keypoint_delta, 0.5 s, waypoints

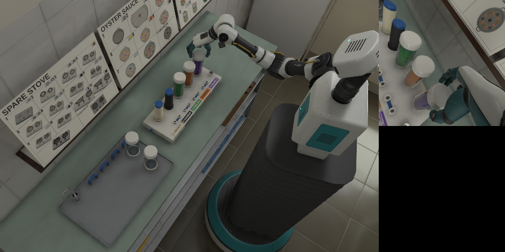R 146 1297 1183, 1 100 2, -100 1 0, 63, tips 15 8 125, 24 86 125, 6 86 126, -10 41 66, -21 39 60. Base. Camera 1485, 6 86 51, 100 -8 0

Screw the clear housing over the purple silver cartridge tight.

R500500503466501568530499425t500500500i500500500m500500500l499500499 B500500500
